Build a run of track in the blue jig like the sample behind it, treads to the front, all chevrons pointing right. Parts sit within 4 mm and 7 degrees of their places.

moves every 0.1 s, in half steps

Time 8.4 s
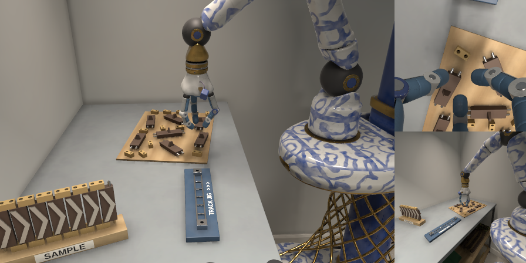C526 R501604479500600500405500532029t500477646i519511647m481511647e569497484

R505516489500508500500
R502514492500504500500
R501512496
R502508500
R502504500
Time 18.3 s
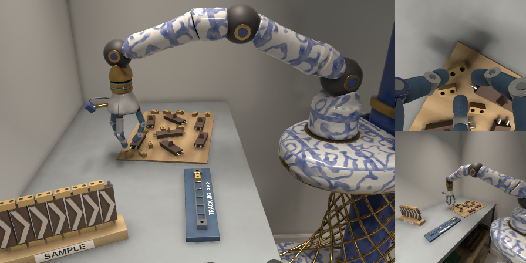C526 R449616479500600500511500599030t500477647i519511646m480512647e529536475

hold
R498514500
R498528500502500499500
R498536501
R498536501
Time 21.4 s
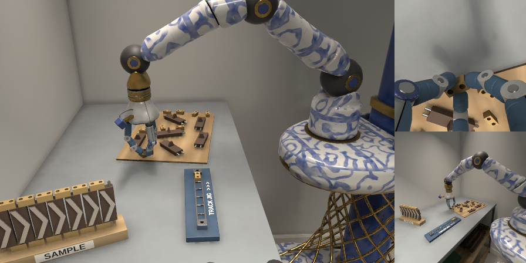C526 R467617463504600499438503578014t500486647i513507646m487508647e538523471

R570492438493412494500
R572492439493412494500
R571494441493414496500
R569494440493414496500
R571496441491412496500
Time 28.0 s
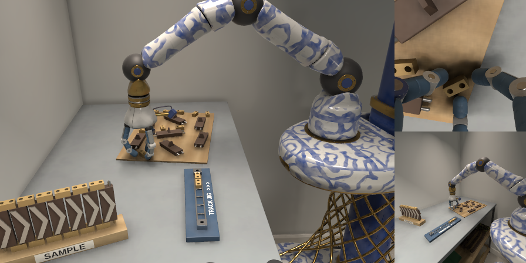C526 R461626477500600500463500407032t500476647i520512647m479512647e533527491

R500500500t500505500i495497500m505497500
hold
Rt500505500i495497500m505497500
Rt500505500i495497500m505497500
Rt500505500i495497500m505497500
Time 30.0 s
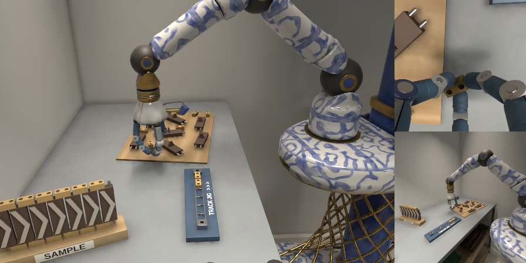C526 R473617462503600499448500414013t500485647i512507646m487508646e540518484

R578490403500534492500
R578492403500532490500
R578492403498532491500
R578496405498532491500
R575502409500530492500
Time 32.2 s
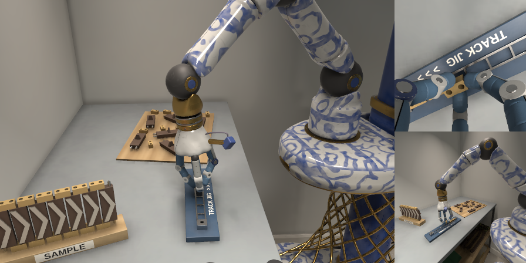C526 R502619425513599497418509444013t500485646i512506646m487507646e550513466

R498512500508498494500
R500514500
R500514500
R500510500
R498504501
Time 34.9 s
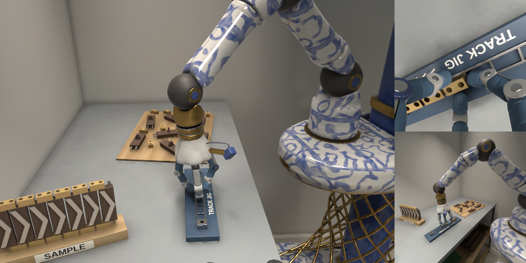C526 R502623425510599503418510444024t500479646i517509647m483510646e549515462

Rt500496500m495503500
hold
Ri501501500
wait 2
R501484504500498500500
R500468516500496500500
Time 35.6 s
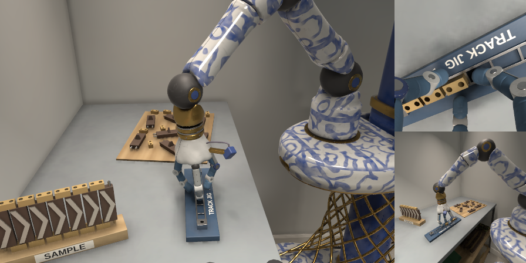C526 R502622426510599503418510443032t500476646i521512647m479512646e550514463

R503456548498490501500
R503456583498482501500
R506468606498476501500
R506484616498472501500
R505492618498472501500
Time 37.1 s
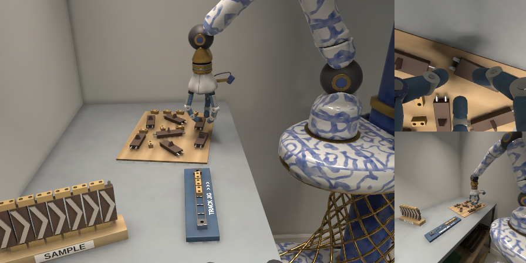C526 R507612512503600501473502404032t500476646i521512647m479512646e567499501

R507496621499472504500
R505498620499472504500
R505500618500472502500
R506506614500472502500
R506514604501476502500
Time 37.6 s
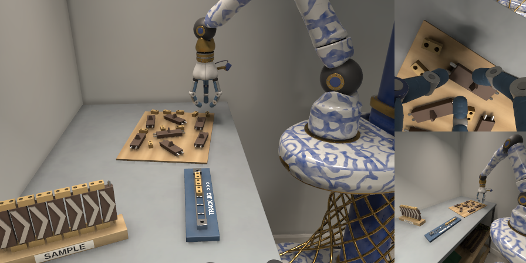C526 R508612544501600499498499400032t500476646i521512647m479512646e567502515

R504522573501484502500
R502526537501490502500
R501518513
hold
hold
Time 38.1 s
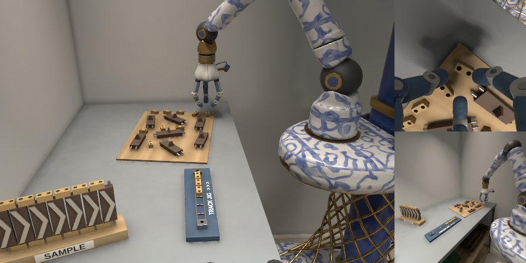C526 R509617554500600500507500400032t500476646i521512647m479512646e565505521

hold
hold
hold
R502512500
R503524503499502498500
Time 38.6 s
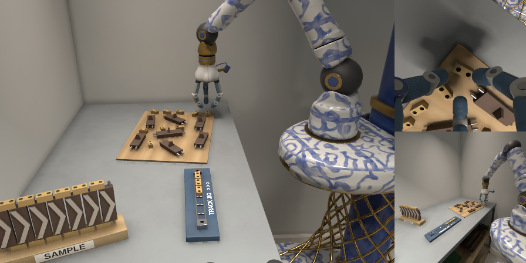C526 R509618554500600500507500400032t500476646i521512647m479512646e565506521

R503534503
R503538503500500500500
R502530500
R500518500
R500508500
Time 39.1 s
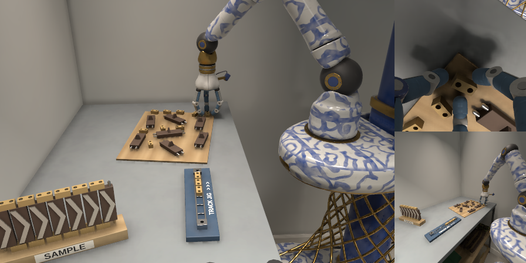C526 R510626555500600500507500400032t500476646i521512647m479512646e562509524

hold
hold
Rt500502500i498499500m502499500
Rt500505500i496497500m504498500
hold
Rt500505500i496497500m504498500
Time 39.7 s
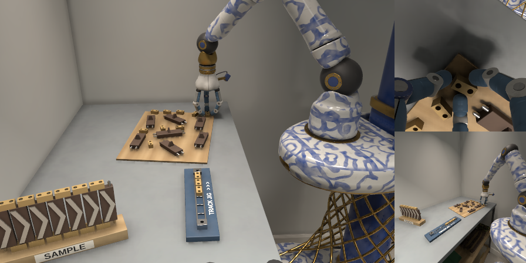C526 R510626555500600500507500400024t500481646i517510647m482510646e562509524

Rt500505500i495498500m504498500
Rt500505500i495498500m504498500
Rt500505500i495498500m504498500
Rt500505500i495497500m504498500
Rt500502499i496498498m503498499
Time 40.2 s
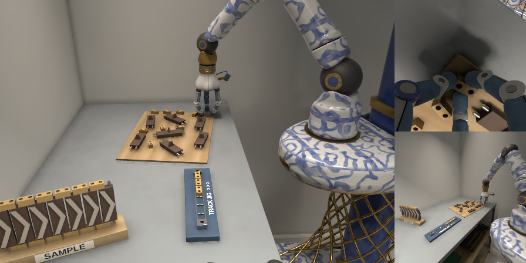C526 R510626555500600500506500400014t500487647i513507648m486508647e562509524

Rt500503498i494496496m505497497
Rt500503497
Ri495497497
Ri495498497
hold
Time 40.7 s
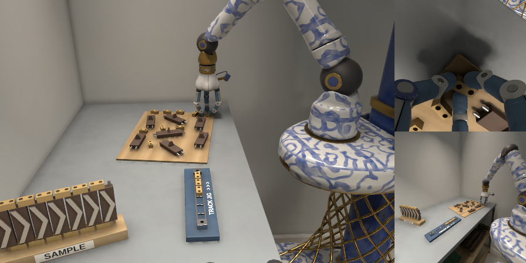C526 R510626555500600500507500400013t500486646i513507646m486508646e562509524

hold
R500482498500502500500
R500464492500506500500
R498452465500522500500
R497452436499542498500
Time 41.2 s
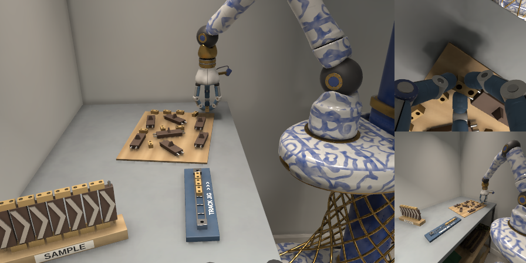C526 R510618550500600500495500400013t500487646i513507646m486508646e564506520

R495464406499562496500
R495478390499574496500
R495490382499578496500
R495498382499578496500
R493500381501578496500
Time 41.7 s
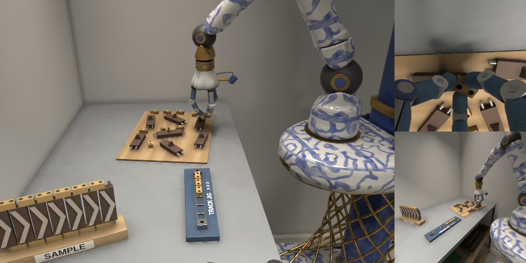C526 R508614520503600499433501426013t500487646i513507646m486508646e566500504

R493498381501580496500
R495500380499580494500
R495500382499580494500
R495500382501580494500
R495498382501578496500
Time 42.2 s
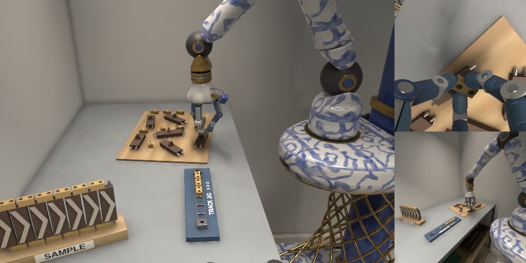C526 R506614488506600498401506489013t500487646i513507646m486508646e565499490

R495498382503578497500
R495500382503580495500
R495500382503580495500
R493500381503580495500
R495500382503580495500t500503499i495498498m506498497
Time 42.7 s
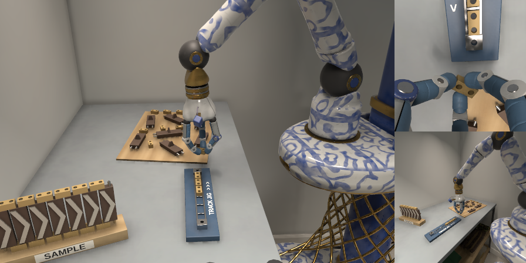C526 R504614456508600497419509558013t500487646i513507646m486508646e562502475

R495500382503580495500
R495500382503578495500e488524448
R494502384503578495500
R493508388505576495500
R495516398505568495500
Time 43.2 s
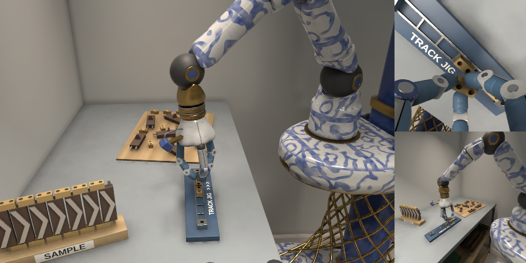C526 R503615425511599495477507597013t500487646i513507646m487508646e559509459

R498524430503548497500
R498526465500526498500
R498516489
hold
hold
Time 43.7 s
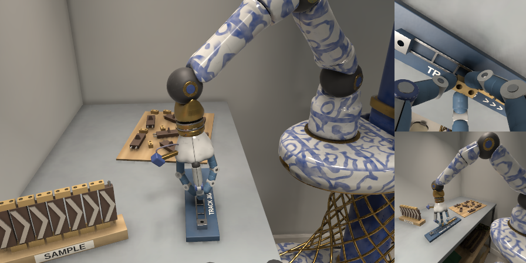C526 R503619418511599494494507600013t500487646i513507646m487508646e557514453

hold
R498510500498504501500
R498518500496506501500
R500518502
R500510502
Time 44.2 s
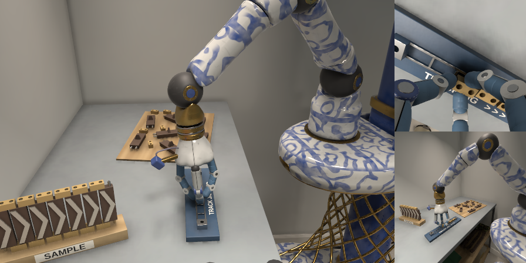C526 R502622418511599492496509600013t500487646i513507646m487508646e556515453

R498504501
R498502501
R500502502504500507500
R502504499507500512500
R504502499
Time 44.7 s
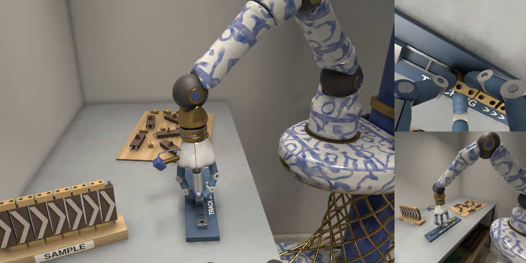C526 R502623418505600495496505600013t500487646i513507646m487508646e558514451

R502502500501500502500
Ri494499498
hold
hold
hold
hold
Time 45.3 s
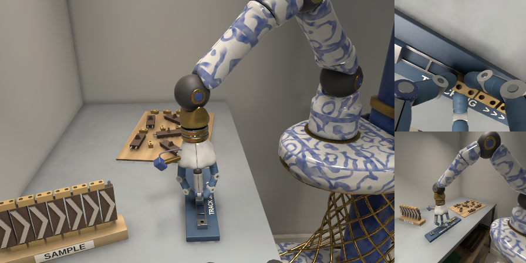C526 R502623418505600495496505600013t500487646i512507646m486508646e558514451

hold
hold
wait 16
Rt500502499i495500498m505497498
Rt500501499i498500499m502499499
Rt500499500i501500500m500501500
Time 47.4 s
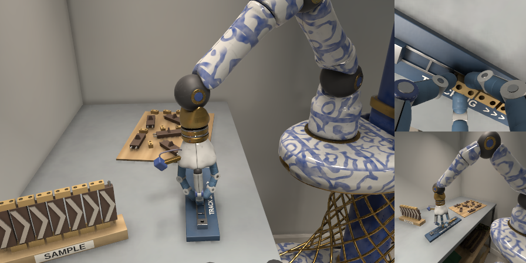C526 R502623418505600495496505600013t500486646i512507646m486508646e558514451

R500500500m499501500
Rt500498500i502501500m499501500
Rt500498500i503502500m499501499
Rt500496500i504503500m497502499
Rt500493500i508505501m494504500
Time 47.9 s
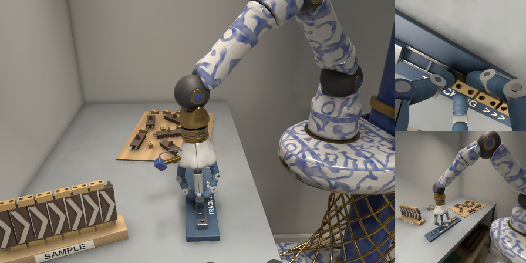C526 R502623418505600495496505600020t500483646i515509646m484509646e558514451

Rt500493501m496503501
Ri504502501
hold
Rt500499500
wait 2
R499486506
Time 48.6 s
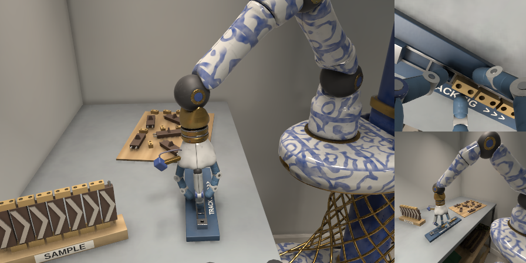C526 R502623418505600495496505600032t500476647i521512647m479512646e558514451

R494472515
R485470546
R475476578502498500500
R469484599
R467490607501498502500
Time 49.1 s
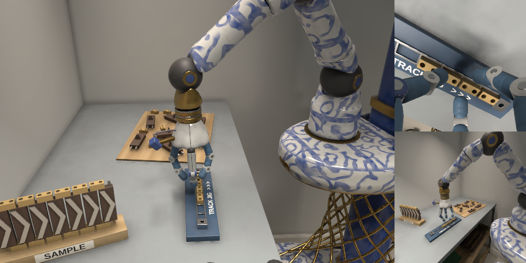C526 R498617433505600496495505600032t500476647i521512647m479512646e558510458

R466494611
R465494613502498500500
R465494613502498500500
R465494613501498502500
R466494611
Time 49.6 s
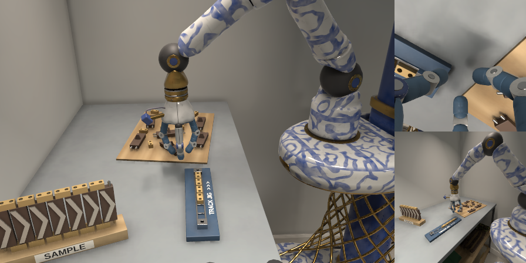C526 R489616463503600496493504600032t500476647i521512647m479512646e554508470

R466494611502498500500
R466496611502498500500
R463496613501498502500
R463496613501498502500
R466494611
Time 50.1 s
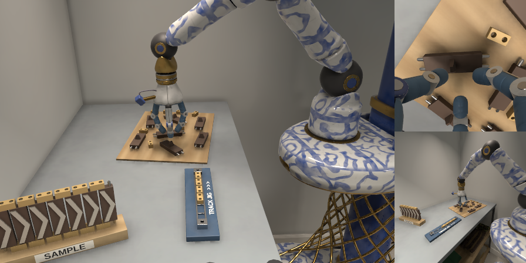C526 R479614493502600497491503600032t500476647i521512647m479512646e547511482

R466494611502498500500
R466494611501498502500
R465496613501498502500
R465494613501498502500
R466494611503498503500
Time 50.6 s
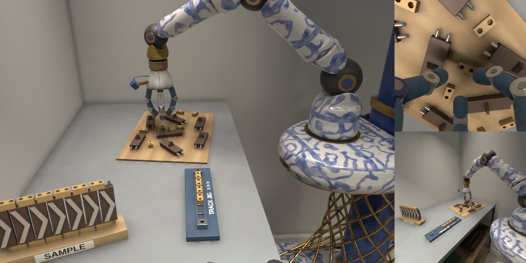C526 R470613523502600498490502599032t500476647i521512647m479512646e539519496

R466496611
R466496611501498502500
R466496611
R468502603501498502500
R471512590
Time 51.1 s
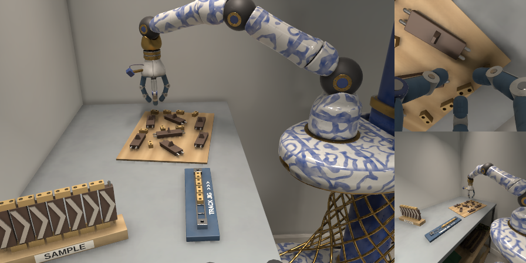C526 R462612552501600499488501599032t500476647i521512647m479512646e531536513

R480522557
R492526527
R496516507
R498506500
hold
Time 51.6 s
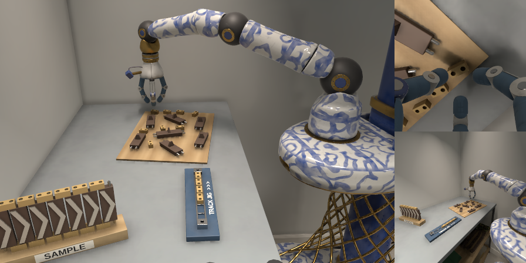C526 R459617560500600499488501599032t500476647i521512647m479512646e529546520

hold
hold
hold
R498512501502500500500
R496526501
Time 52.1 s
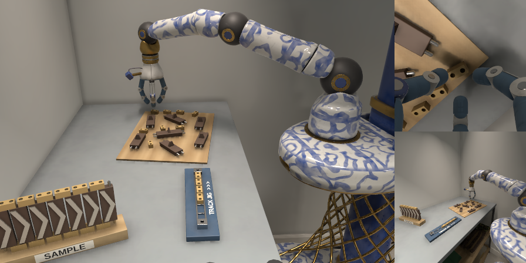C526 R459618560500600500488500599032t500476647i521512647m479512646e529546519

R496534501
R498534500
R500528500
R500518500
R500508500
